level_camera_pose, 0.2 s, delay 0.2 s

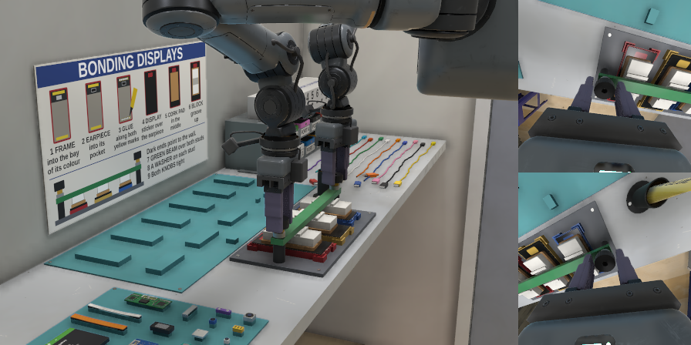R 165 400 1406, 0 100 0, 62 0 79, 41. L 36 399 1118, 0 100 0, 37 0 93, 41. Base. Camera 476, 0 27 96, 100 0 0
R541600602500600500562500579041 L509600530500600500537500593041 B500500500

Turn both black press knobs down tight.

R541600601500600500488500599041 L509600529500600500450500587041
